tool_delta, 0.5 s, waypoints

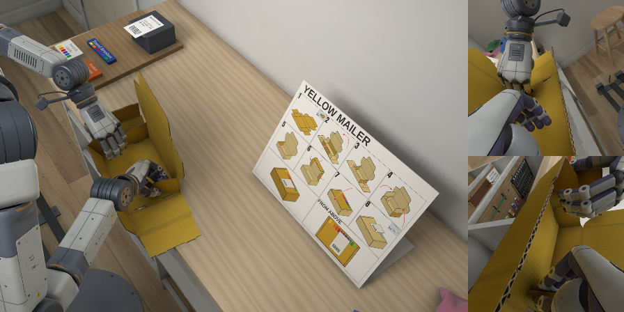R -204 1021 741, 56 80 20, -31 -2 95, 0, tips 14 34 123, 21 47 125, 5 45 125, -11 44 121, -27 48 109. L -351 990 844, 5 100 -5, -66 7 75, 74, tips 13 17 121, 20 -71 124, 5 -73 124, -13 -77 122, -28 -79 109. Base. Camera 1907, 0 77 64, 100 0 0

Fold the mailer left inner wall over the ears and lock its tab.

R503500503500500500500t503537481i496476486m501487491r500498499l501500500 L507503450500500500511t503487504i501474501m499477502r500481500l500485498 B500500500
